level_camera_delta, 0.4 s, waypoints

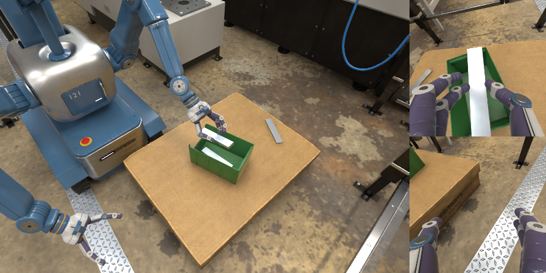R -325 835 235, 74 66 -7, -20 13 -97, 126, tips 0 -75 146, 12 74 147, -12 74 147. L 42 706 583, 56 71 -42, -74 21 -64, 33, tips 0 21 147, 12 -36 147, -12 -21 150. Camera 1047, 0 77 63, 100 0 0

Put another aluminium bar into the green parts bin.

R500500500500500500500 L513501511501492505485t500492498i500499500m500514496
